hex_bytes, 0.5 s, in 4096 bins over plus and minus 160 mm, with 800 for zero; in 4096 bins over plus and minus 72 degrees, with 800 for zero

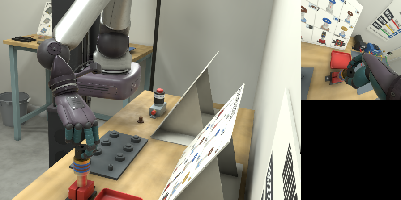R -128 397 723, 0 100 1, 66 0 -75, 27, tips 15 23 125, 24 63 125, 6 65 125, -10 41 57, -22 41 52. Base. Camera 536, 3 34 94, 100 -8 0

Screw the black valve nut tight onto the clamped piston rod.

7EE7FC818808801C9DDF88008008008008008008008008007FD81D7F07FA8107F0800800800
